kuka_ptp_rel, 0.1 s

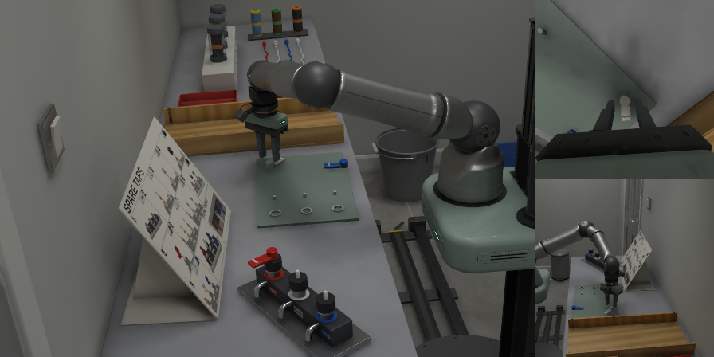R joints -15 65 -76 98 -114 -74 55, 501 -276 846, 0 0 -100, 75 -66 0, 36. Torso joints 457. Base. Camera 488 1516 1710, 1 -89 -46, -100 3 -8

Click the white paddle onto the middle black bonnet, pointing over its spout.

PTP_REL {A1 0.16, A2 0.40, A3 0.45, A4 0.07, A5 0.44, A6 0.43, A7 -0.17}
